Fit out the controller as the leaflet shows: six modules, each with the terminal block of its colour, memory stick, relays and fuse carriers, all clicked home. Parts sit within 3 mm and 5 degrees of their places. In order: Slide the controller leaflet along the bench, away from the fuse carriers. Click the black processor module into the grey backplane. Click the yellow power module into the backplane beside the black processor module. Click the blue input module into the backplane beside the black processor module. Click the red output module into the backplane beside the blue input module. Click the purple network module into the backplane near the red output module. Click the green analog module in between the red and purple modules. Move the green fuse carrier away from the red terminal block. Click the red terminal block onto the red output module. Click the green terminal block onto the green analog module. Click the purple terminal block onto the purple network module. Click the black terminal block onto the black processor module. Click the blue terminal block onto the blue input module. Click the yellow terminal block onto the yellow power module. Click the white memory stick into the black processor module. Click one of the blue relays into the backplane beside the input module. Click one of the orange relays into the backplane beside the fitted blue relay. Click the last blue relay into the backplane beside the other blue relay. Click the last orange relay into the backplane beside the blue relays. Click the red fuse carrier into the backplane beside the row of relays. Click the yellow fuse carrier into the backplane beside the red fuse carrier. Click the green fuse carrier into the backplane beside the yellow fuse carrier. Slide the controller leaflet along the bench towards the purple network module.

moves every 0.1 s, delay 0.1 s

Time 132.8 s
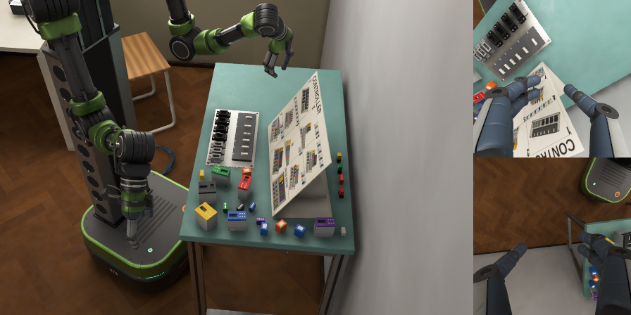C546 R444765439500600500514500599080t500451646i512548647m488548647e403751519 L541766605500600500575500566036t500527646i512474646m488474646e462754628

R499526501e501527499 L499526501e501527499
R500527501e501527499 L499527501e501527500
R500527501e501527499 L499527501e501527500
R499527501e501527499 L499527501e501527499
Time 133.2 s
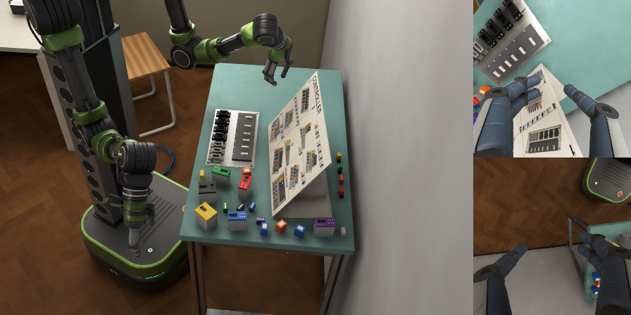C546 R444774439500600500514500599080t500451646i512548647m488548647e403760519 L541774605500600500575500566036t500527646i512474646m488474646e462763628

R499527501e501527499 L499527500e501527499
R499525501e501527499 L499525500e502527499
R499521501e502526497 L499521500e504527498
R499514501e502521497 L499515501e504521498
